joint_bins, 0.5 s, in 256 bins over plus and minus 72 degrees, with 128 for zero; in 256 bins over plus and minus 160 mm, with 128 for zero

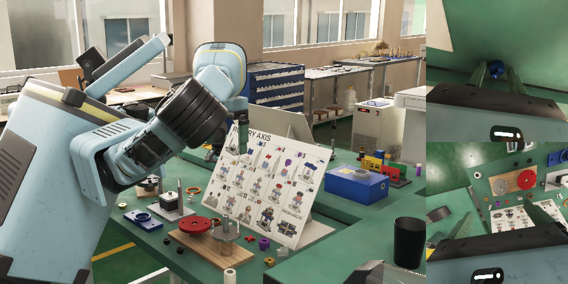R joints 41 119 24 124 134 -98 42, 312 -352 329, 0 0 -100, 0 100 0, 110. L joints 120 7 -103 52 88 -69 48, 687 68 17, 21 -1 -98, 0 100 -1, 46. Torso joints 346. Base. Camera -383 -1141 643, 61 74 -28, 77 -64 -2

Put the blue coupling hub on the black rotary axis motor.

128 128 128 128 128 128 128 255 127 127 128 126 128 128 127 14 128 128 128 128
